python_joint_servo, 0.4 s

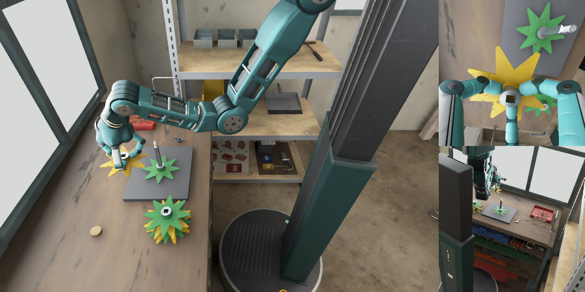R joints -28 23 95 -22 -84 -149, 513 189 984, 0 0 -100, -99 12 0, 28, tips 0 -24 136, 19 11 136, -18 10 136. Torso joints 792. Base. Camera 118 628 1518, 17 -72 -67, -97 -23 0
arm.servo_j([-0.497, 0.395, 1.657, -0.384, -1.458, -2.593])
arm.gripper.move(0.028)
arm.move_thumb(0.000, -0.024, 0.136)
arm.move_index(0.019, 0.011, 0.136)
arm.move_middle(-0.018, 0.010, 0.136)
torso.move(0.792)
base.move(0.000, 0.000, 0.000)

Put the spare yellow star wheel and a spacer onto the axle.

arm.servo_j([-0.313, 0.222, 1.929, -0.276, -1.502, -2.778])
arm.gripper.move(0.013)
arm.move_thumb(0.000, -0.011, 0.128)
arm.move_index(0.000, -0.002, 0.121)
arm.move_middle(0.000, 0.000, 0.122)
